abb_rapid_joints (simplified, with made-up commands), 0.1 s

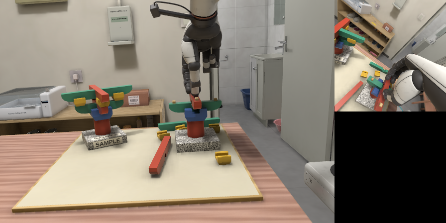R joints -12 2 92 -74 114 65, 539 -37 177, 0 0 -100, 0 -100 0, 29, tips 21 41 176, 34 92 178, 9 92 178, -14 57 94, -30 55 85. Torso joints 383. Base. Camera 611 768 324, 1 -97 -25, -100 1 -6
MoveAbsJ [-11.8,2.5,92.1,-73.9,114.2,64.6], v10, fine, tool0;
g_MoveTo 29.4;
Set_thumb [21.1,41.2,176.3];
Set_index [34.0,92.1,178.2];
Set_middle [8.9,91.7,178.0];
Set_ring [-13.8,57.1,93.6];
Set_little [-29.8,55.4,84.8];
Set_torso [382.6];
Set_base [0.0,0.0,0.0];

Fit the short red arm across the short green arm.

MoveAbsJ [-11.8,2.6,93.0,-73.4,113.4,66.1], v40, fine, tool0;
g_MoveTo 29.8;
Set_thumb [21.9,40.9,176.3];
Set_ring [-13.8,57.2,93.8];
Set_little [-29.5,55.4,84.8];
Set_base [-0.1,0.0,0.0];
